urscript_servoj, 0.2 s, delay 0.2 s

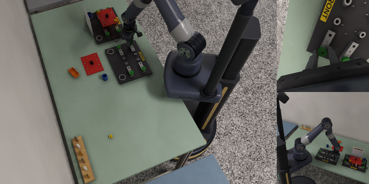R joints 32 51 99 0 30 167, 405 -217 862, 0 0 -100, 33 94 0, 30. Torso joints 585. Base. Camera 214 857 2134, 6 -49 -87, -99 -12 -1
servoj([0.5614, 0.8908, 1.7267, -0.0032, 0.5206, 2.9165])
rq_move(185)
set_torso([0.585])
set_base([0.000, 0.000, 0.0000])

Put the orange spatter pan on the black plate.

servoj([0.5576, 0.8726, 1.7290, -0.0033, 0.5370, 2.9121])
rq_move(162)
set_base([0.000, 0.000, -0.0002])
